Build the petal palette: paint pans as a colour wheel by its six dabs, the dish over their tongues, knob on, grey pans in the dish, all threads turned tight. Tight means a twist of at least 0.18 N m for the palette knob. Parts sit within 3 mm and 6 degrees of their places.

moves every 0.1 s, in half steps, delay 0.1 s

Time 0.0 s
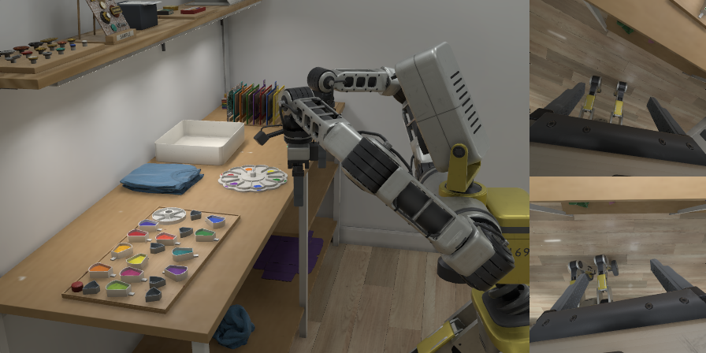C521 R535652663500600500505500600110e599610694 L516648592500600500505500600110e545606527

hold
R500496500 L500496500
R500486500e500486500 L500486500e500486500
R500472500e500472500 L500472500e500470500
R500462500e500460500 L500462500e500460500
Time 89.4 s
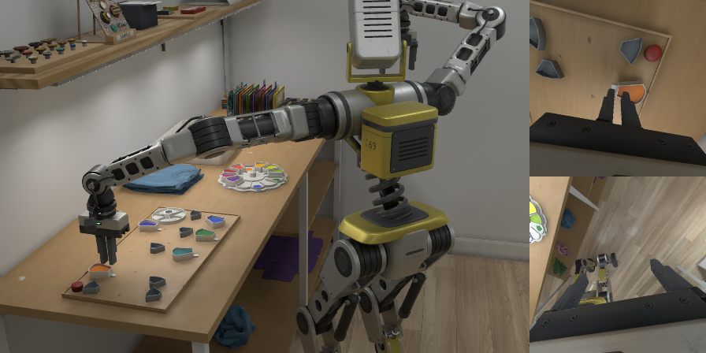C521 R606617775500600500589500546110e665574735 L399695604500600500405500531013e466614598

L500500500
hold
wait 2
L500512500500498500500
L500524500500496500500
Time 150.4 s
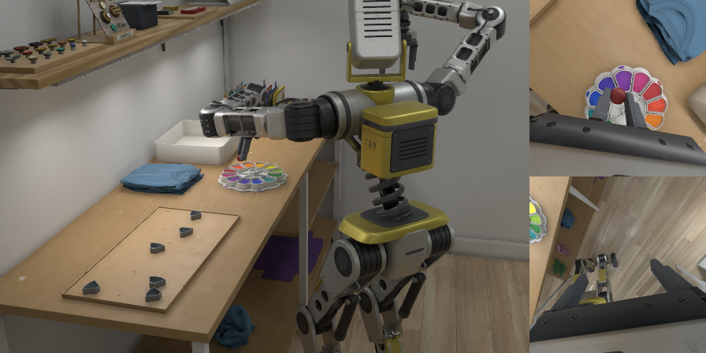C521 R606617775500600500589500546110e665574735 L480683760476596490465501593026e467632698

L539548565
L521550538502498498500
L507542515
L500526502
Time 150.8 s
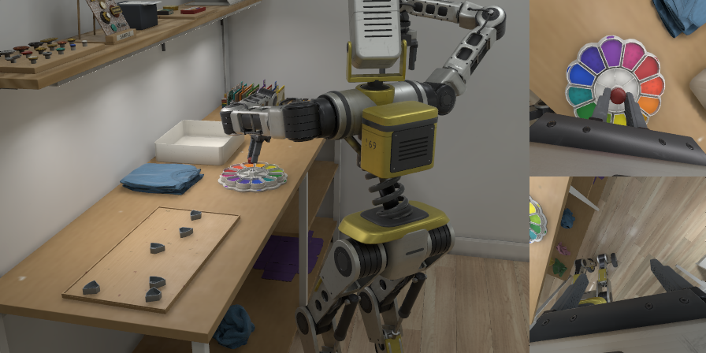C521 R606617775500600500589500546110e665574735 L485692769476597490462500593026e477636706

L500512498
hold
hold
L500500500
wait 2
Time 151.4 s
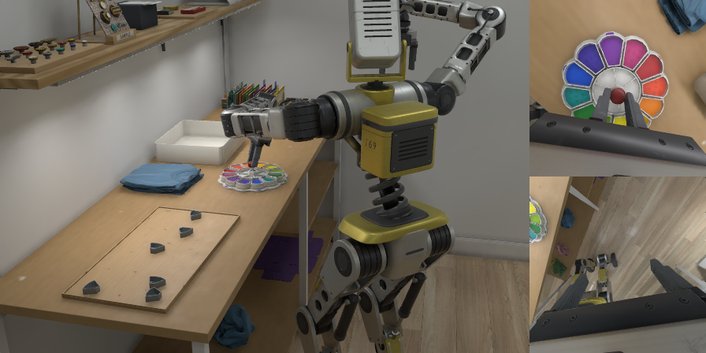C521 R606617775500600500589500546110e665574735 L485693769476597490463500593026e477636706

L500504500500494500500
L500508500500486500500
L502510500500484500500
L502508500500484500500
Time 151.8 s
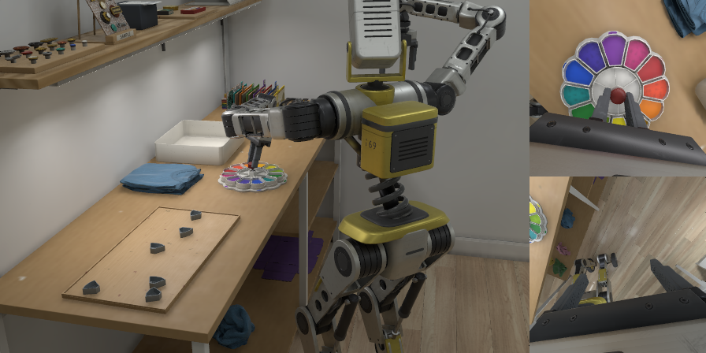C521 R606617775500600500589500546110e665574735 L485695769477597488455500589026e478637707

L500506500500484500500
L500506500500484500500
L500506500500484500500
L500508500500484500500
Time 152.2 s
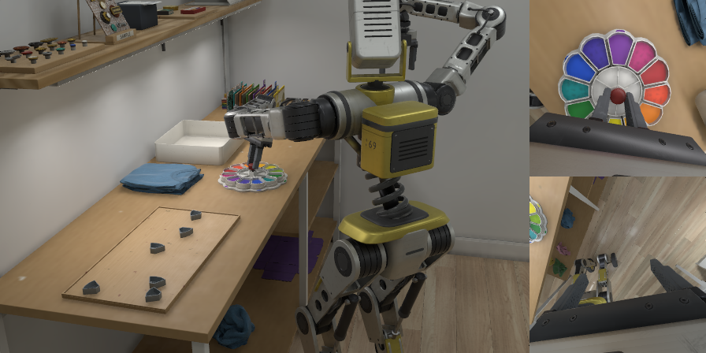C521 R606617775500600500589500546110e665574735 L485696769479597486445500583026e479638707

L500506500500484502500
L500506500500486500500
L500504500500492500500
hold
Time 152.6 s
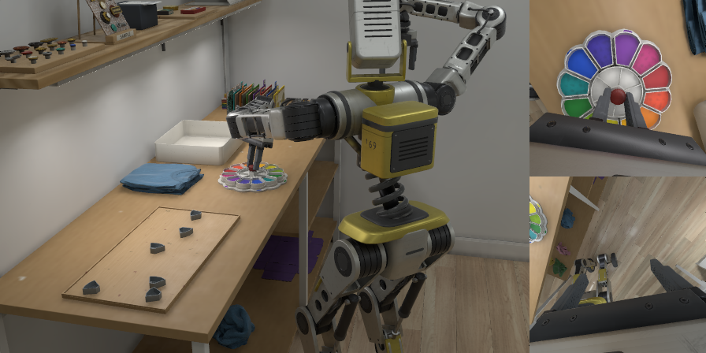C521 R606617775500600500589500546110e665574735 L485697769480597484437500578025e481639708

hold
L500504500500514500500
L500504500500530500500e486494493
L500504500500542500500
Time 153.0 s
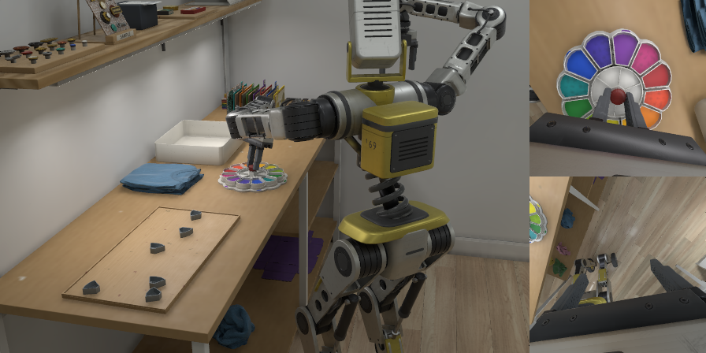C521 R606617775500600500589500546110e665574735 L485697769478597486445500584025e479638708

L500504500500550500500
L500504500500552500500
L500504500500552500500
L500504500500552500500
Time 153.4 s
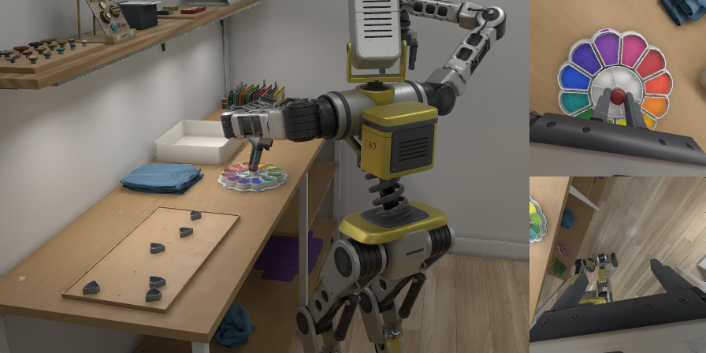C521 R606617775500600500589500546110e665574735 L485697769474597495479500598025e475638705

L500504500500552500500
L500504500500552500500
L500504500500548500500e479490484
L500504500500530500500
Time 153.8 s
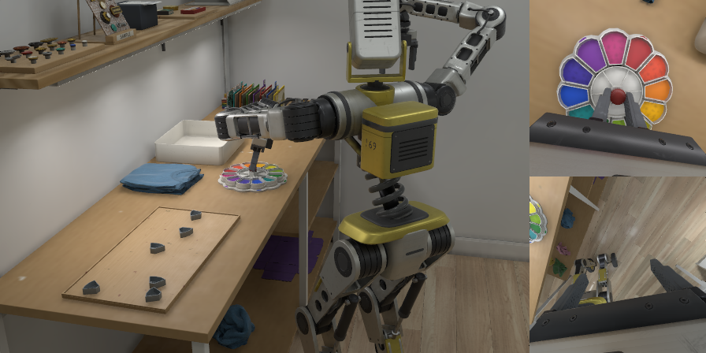C521 R606617775500600500589500546110e665574735 L485697770474597504516500599025e471637701

hold
hold
L500504500500502500510
hold
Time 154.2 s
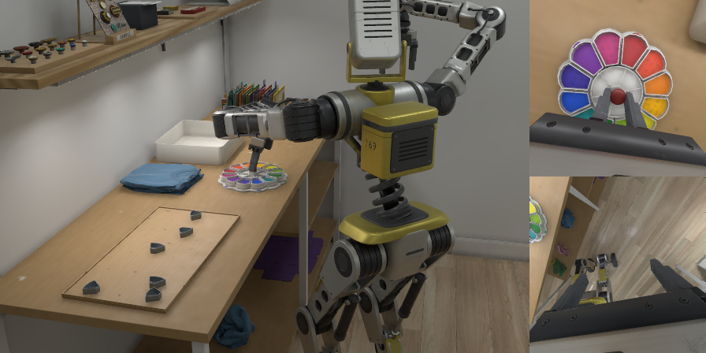C521 R606617775500600500589500546110e665574735 L485697770474596505521500598027e470636701

hold
hold
L500500500500500498500
L500500500498500494500
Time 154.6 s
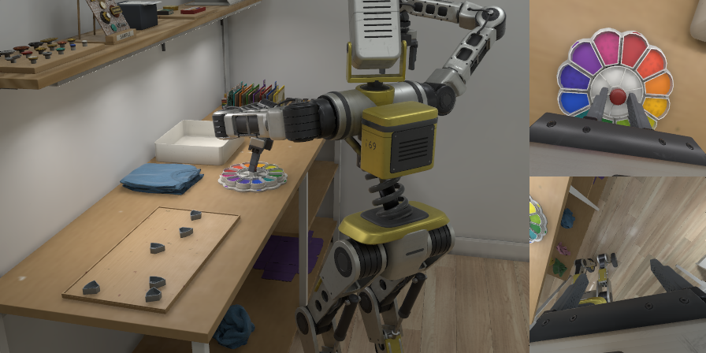C521 R606617775500600500589500546110e665574735 L485697770475597506521500598035e470636701

L500500500499500490500
L500500500497500484500
L500500500496500478500
L500502500494500475500
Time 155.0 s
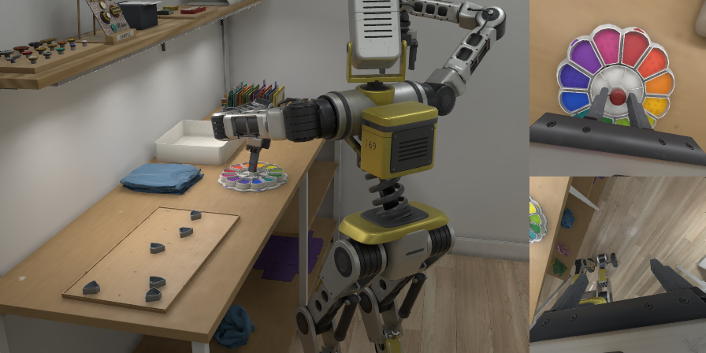C521 R606617775500600500589500546110e665574735 L485697770487599503521500598035e469637700

L500502500495500480500
L502500500497500484500
L500500498497500490500
hold
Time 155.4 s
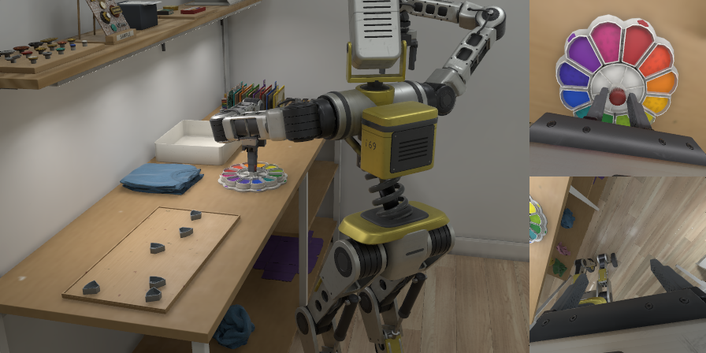C521 R606617775500600500589500546110e665574735 L485698769499600500521500598035e469638699

L500500500500498498500
L500500500500484498500
L500500500500466500500
L500500500500438500500
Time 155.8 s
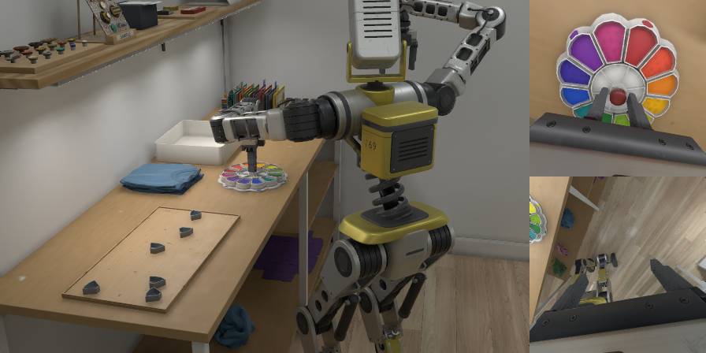C521 R606617775500600500589500546110e665574735 L485698769500600500508500600035e469639699

L500500500500414500500
L500500500500404500500e502504500
L502500500500408500500
L500500502500442500500
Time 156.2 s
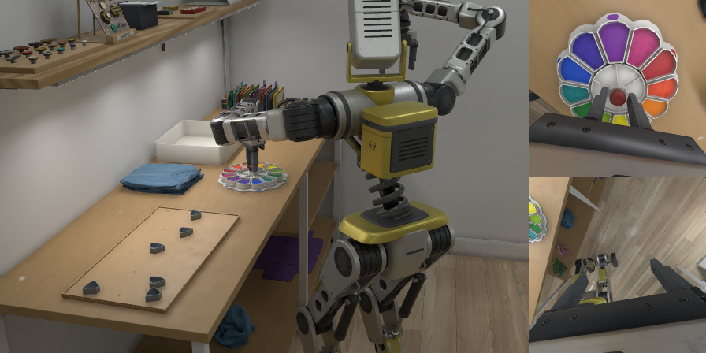C521 R606617775500600500589500546110e665574735 L485697769500600500445500583035e470640699

hold
L500500500
L502500498500500500485
hold
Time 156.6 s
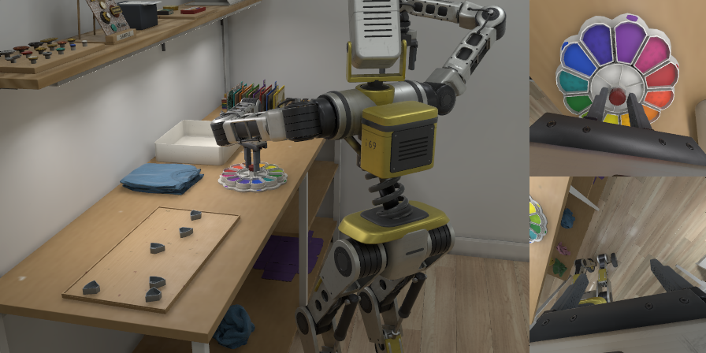C521 R606617775500600500589500546110e665574735 L485698770500600500437500578035e470640699

hold
L500500500
L500500500500504500500
L500502500500516500494
L500504500500534500500
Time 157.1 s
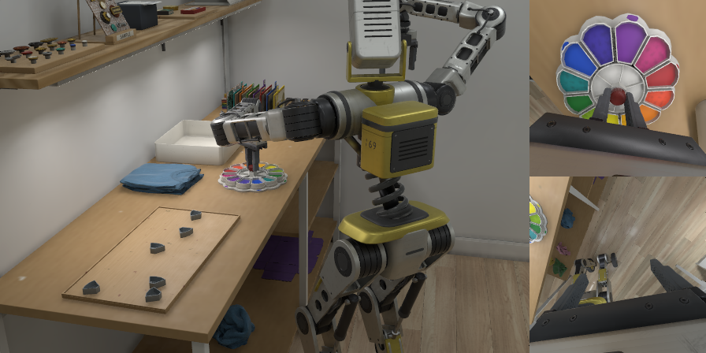C521 R606617775500600500589500546110e665574735 L486698769500600500439500579025e470640699

L500504500500564500500
L500504500500590500500e498490504
L500504500500602500500
L500504500500604500500
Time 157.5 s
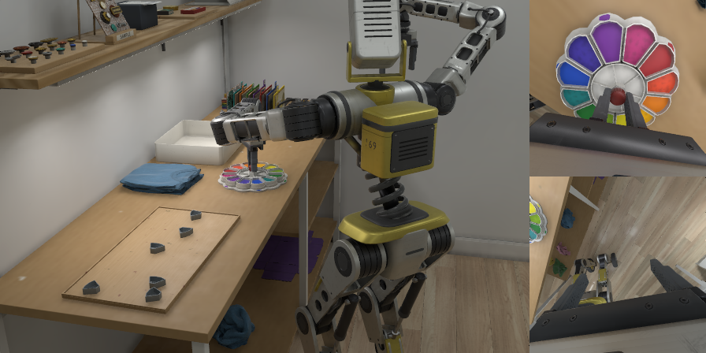C521 R606617775500600500589500546110e665574735 L486698769500600500488500599025e469639699

L500504500500604500500
L500504500500604500500
L500504500500604500500e498490500
L500504500500604500500
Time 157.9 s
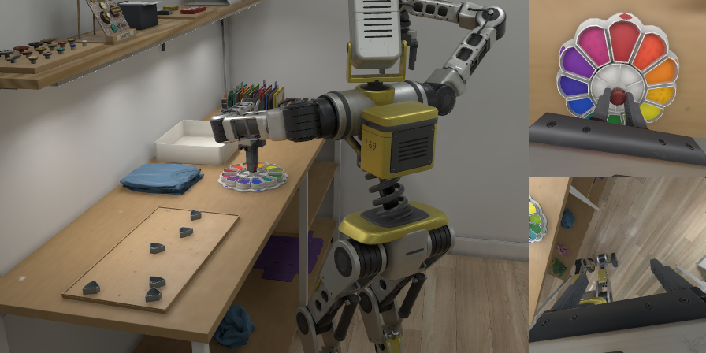C521 R606617775500600500589500546110e665574735 L486698769500600500561500579025e469637699

L500504500500604500500
L500504500500604500500
L500504500500604500500
L500504500500602500500e498492500
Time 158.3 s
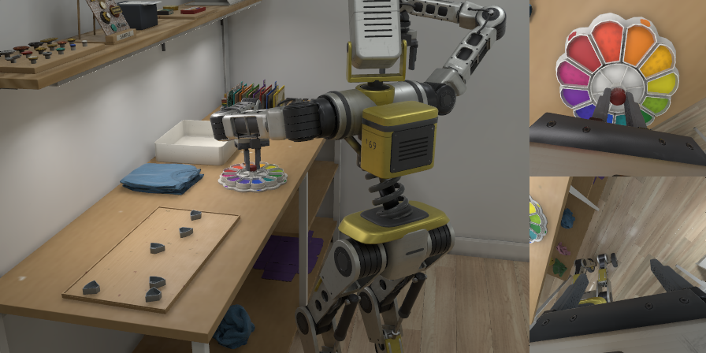C521 R606617775500600500589500546110e665574735 L486698769500600500599500513025e469637700

L500504500500602500500
L500504500500604500500
L500504500500604500500
L500504500500604500500e498494498
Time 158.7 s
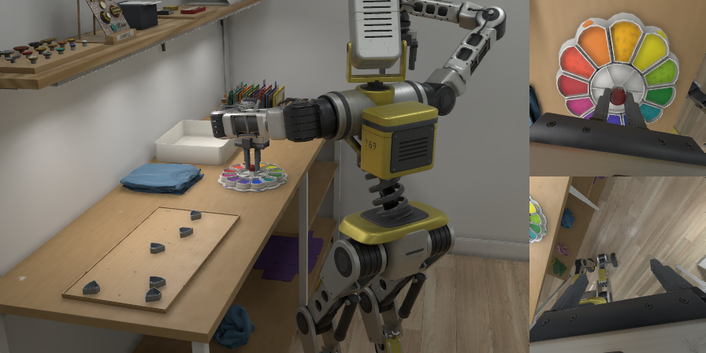C521 R606617775500600500589500546110e665574735 L486698769500600500580500440025e469635700

L500504500500604500500
L500504500500604500500
L500504500500604500500
L500504500500604500500e498494498
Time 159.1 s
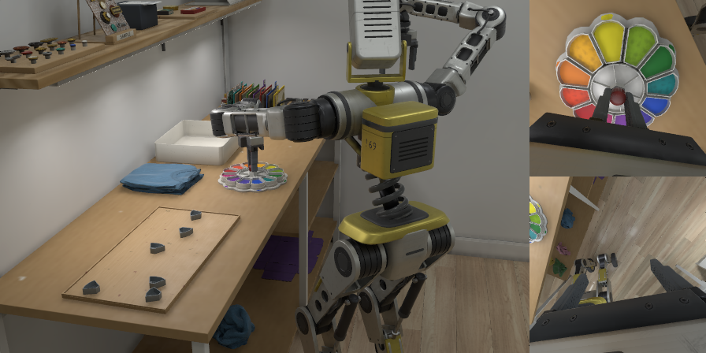C521 R606617775500600500589500546110e665574735 L486698769500600500515500401025e469634700

L500502500500604500500
L500502500500604500500
L500502500500602500500
L500502500500602500500e500494502
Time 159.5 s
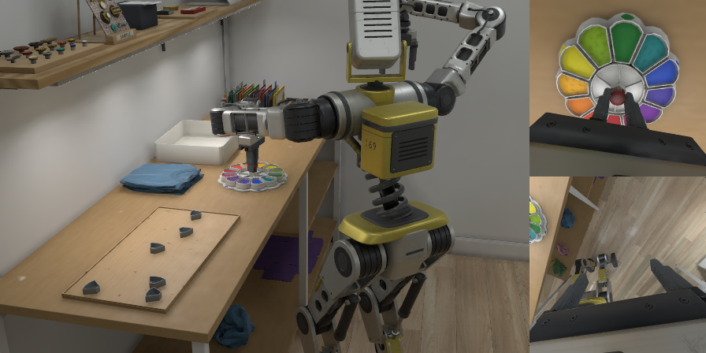C521 R606617775500600500589500546110e665574735 L486698769500600500441500419025e469634700

L500502500500604500500
L500502500500596500500
L500502500500560500500
L500502500500522500500
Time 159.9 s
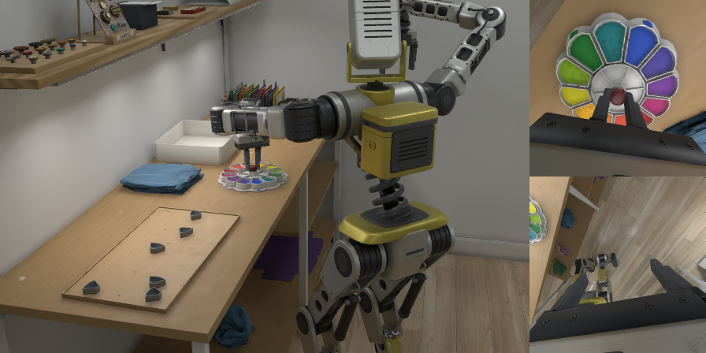C521 R606617775500600500589500546110e665574735 L486698769500600500403500477025e469633700

hold
hold
L500502500500500500510
hold
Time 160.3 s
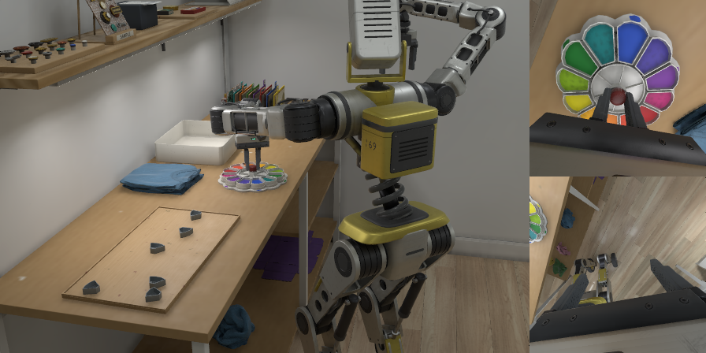C521 R606617775500600500589500546110e665574735 L486698769500600500402500482033e469633700

hold
hold
L500500500500496500500
L500498500500484500500
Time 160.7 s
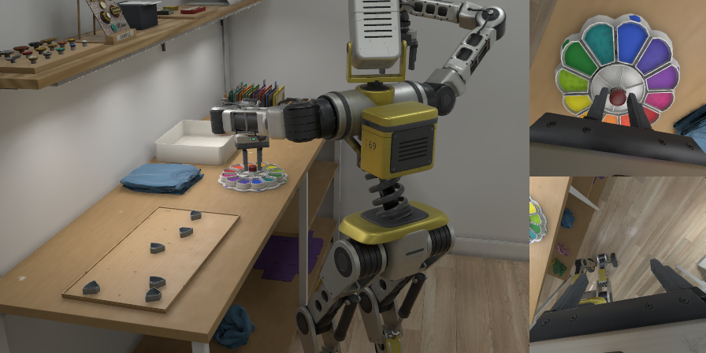C521 R606617775500600500589500546110e665574735 L486698769500600500402500481035e469633700

L500496500500466500500
L500498500500434500500e500494502
L498500500500408500500
L500498500500396500500
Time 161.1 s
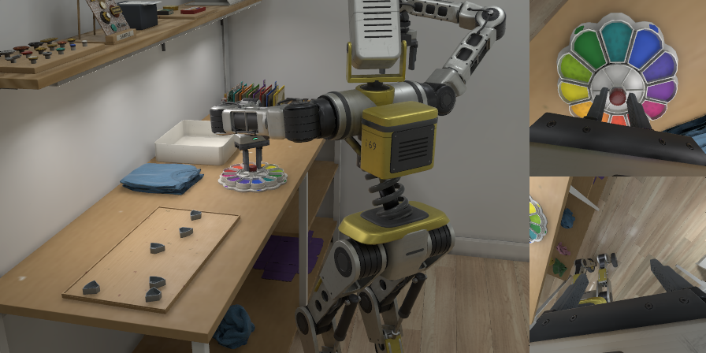C521 R606617775500600500589500546110e665574735 L485698769500600500421500439035e469633700

L500500500500392500500
L500500500500392500500
L500500500500394500500e500500500
L500500500500394500500
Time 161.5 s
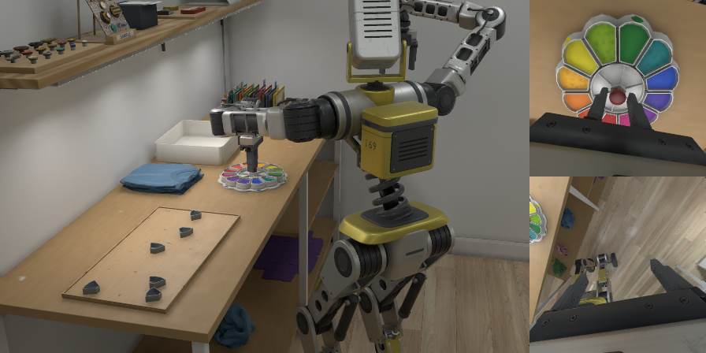C521 R606617775500600500589500546110e665574735 L485698769500600500480500402035e469634700

L500500500500392500500
L500500500500392500500
L500500500500394500500e500500500
L500500500500394500500
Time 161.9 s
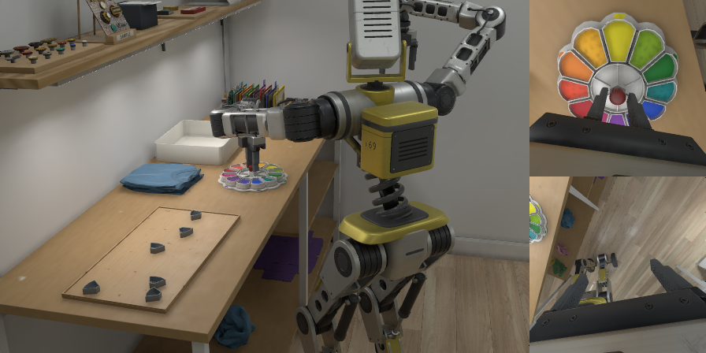C521 R606617775500600500589500546110e665574735 L486697769500600500557500418035e469635700

L500500500500392500500
L500500500500392500500
L500500500500394500500
L500500500500394500500e500500500
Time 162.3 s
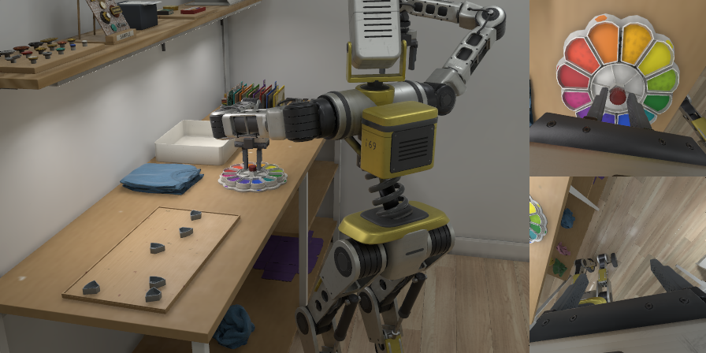C521 R606617775500600500589500546110e665574735 L485697769500600500600500494035e469636699

L500500500500392500500
L500500500500392500500
L500502500500394500500
L500500500500394500500e500504498
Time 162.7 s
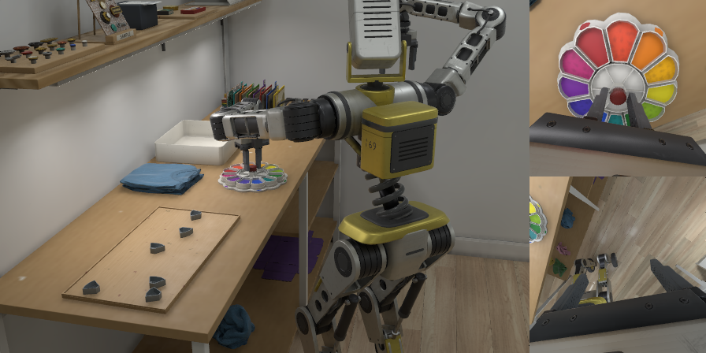C521 R606617775500600500589500546110e665574735 L485698769500600500573500568035e469637699

L500500500500392500500
L500500500502392500500
L500500500500394500500
L500500500500394500500e502502500
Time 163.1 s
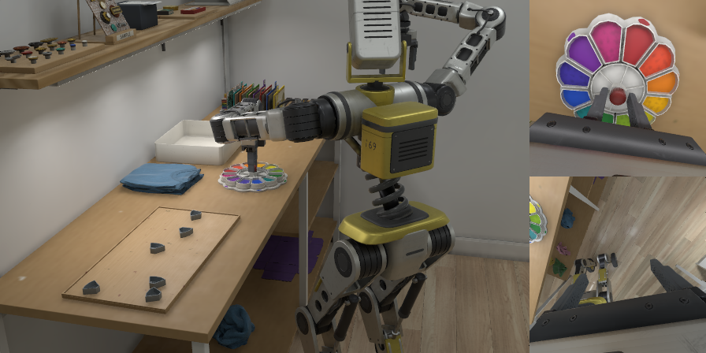C521 R606617775500600500589500546110e665574735 L485698769500600500501500600035e470639699

L500500500500392500500
L500500500500392500500
L500502500500400500500
L500500500502438500500
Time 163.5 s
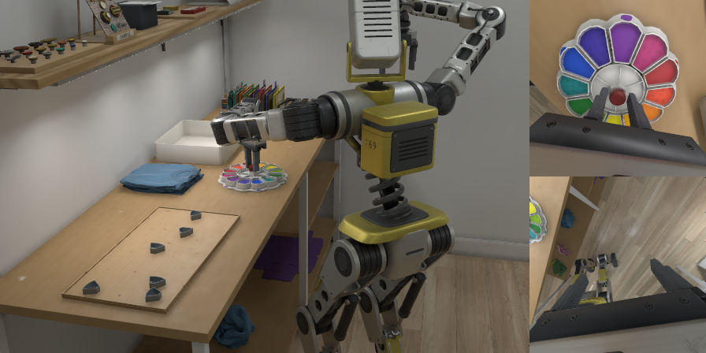C521 R606617775500600500589500546110e665574735 L485698769500600500436500577035e470640699

hold
L500500500500498500500
L500500500500500500486
hold
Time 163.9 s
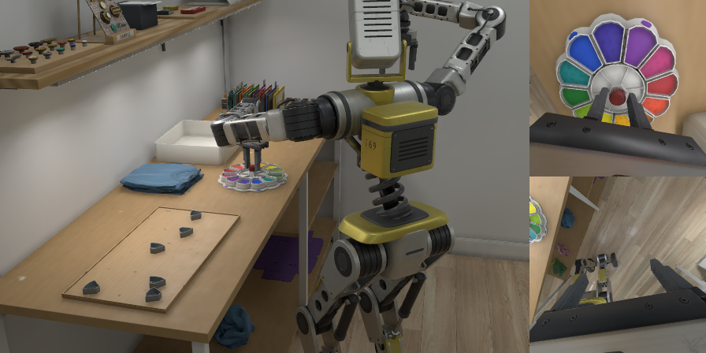C521 R606617775500600500589500546110e665574735 L485698769500600500423500564026e470641699

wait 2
L500500500500502500494
L500502500500516500500
L500504500500534500500e498492502
L500504500500564500500
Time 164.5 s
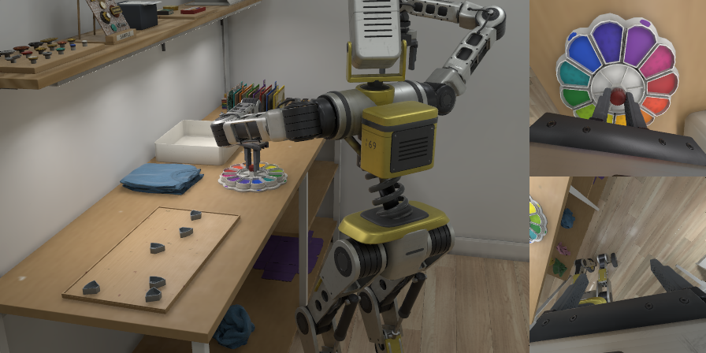C521 R606617775500600500589500546110e665574735 L485698769500600500427500568025e470641699

L500504500500590500500
L500504500500602500500
L500504500500604500500
L500504500500604500500e498490502
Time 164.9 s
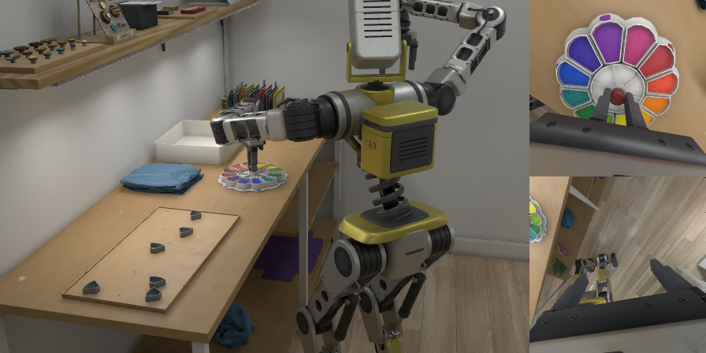C521 R606617775500600500589500546110e665574735 L485698769500600500487500599025e469639699

L500504500500604500500
L500504500500604500500
L500504500500604500500
L500504500500604500500
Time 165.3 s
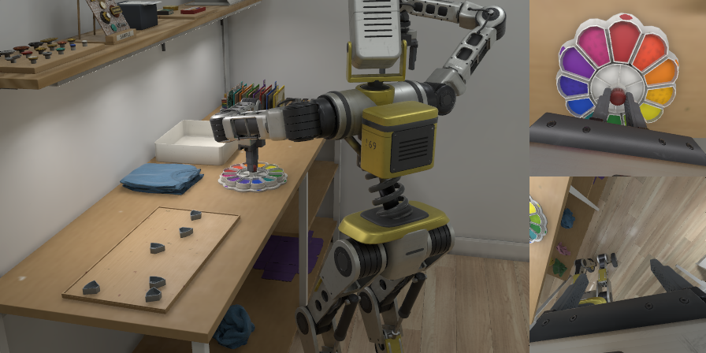C521 R606617775500600500589500546110e665574735 L485698770500600500560500580025e469638699

L500504500500604500500e498490502
L500504500500604500500
L500504500500604500500
L500504498500604500500
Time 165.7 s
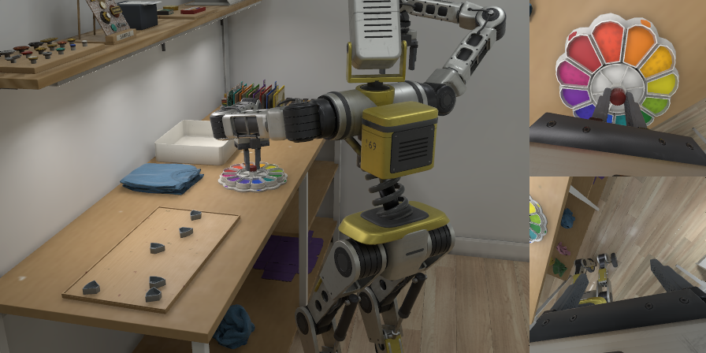C521 R606617775500600500589500546110e665574735 L486698770500600500599500515025e469636700

L500504498500604500500
L500504500500604500500e500492502
L498502500500604500500
L498502500500604500500
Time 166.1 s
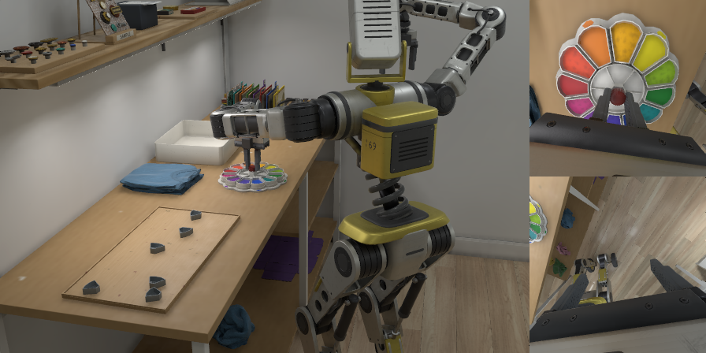C521 R606617775500600500589500546110e665574735 L486698770500600500581500441025e469635700

L498502500500604500500
L498502500500604500500
L498502500500604500500e498494498
L498502500500602500500
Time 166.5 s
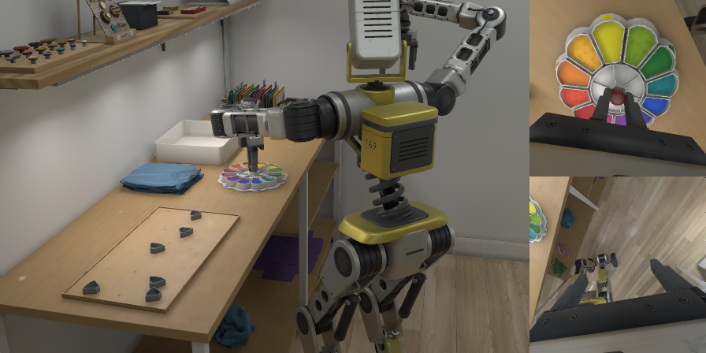C521 R606617775500600500589500546110e665574735 L486698769500600500515500401025e469634700

L498502500500602500500
L498502500500604500500e498494498
L498502500500604500500
L498502500500602500500
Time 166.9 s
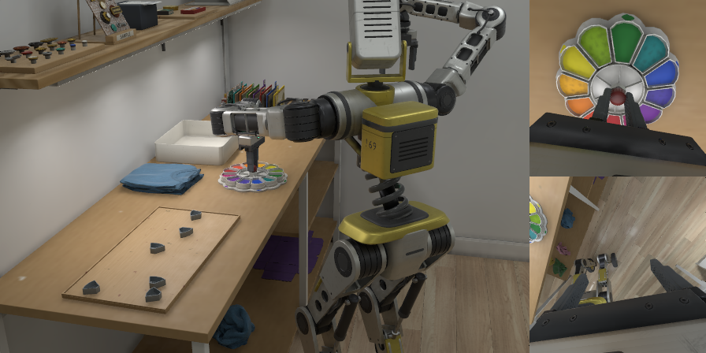C521 R606617775500600500589500546110e665574735 L486698769500600500441500419025e469633700

L498502500500596500500
L498502500500560500500
L498502500500522500500
hold
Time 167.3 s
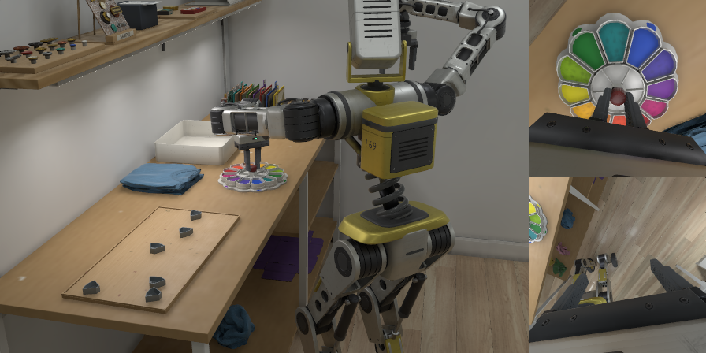C521 R606617775500600500589500546110e665574735 L486698769500600500407500462025e469633700

hold
L500502500500498500510
hold
hold
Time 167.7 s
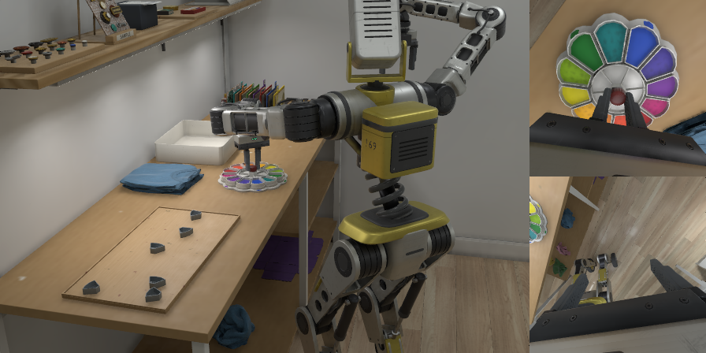C521 R606617775500600500589500546110e665574735 L485698769500600500407500462035e469633700

L500500502
L500500502500498500500e500492500
L500498500500484500500
L500496500500466500500
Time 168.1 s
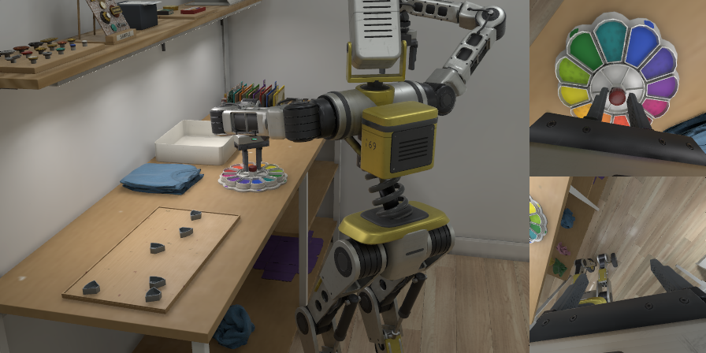C521 R606617775500600500589500546110e665574735 L485698769500600500408500460035e469633700

L500496500500438500500
L500498500500410500500
L502500500500398500500
L500500500500398500500e500500500
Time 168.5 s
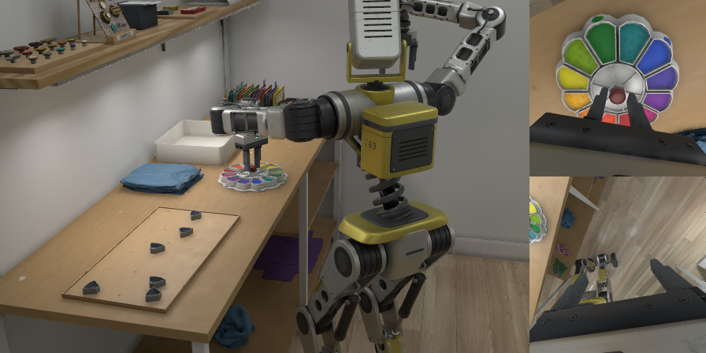C521 R606617775500600500589500546110e665574735 L485697769500600500434500425035e469633700

L500500500500398500500
L500500500500396500500
L500502500500396500500
L500500500500398500500e500500500
